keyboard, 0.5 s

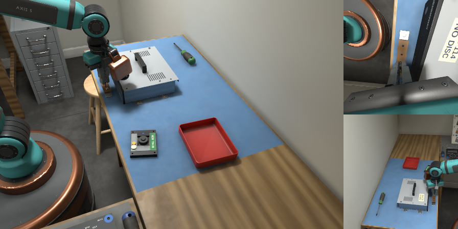R -232 597 846, 0 100 0, 74 0 68, 7. Camera 633, 2 67 74, 100 -3 0

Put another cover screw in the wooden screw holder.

> f6 x7
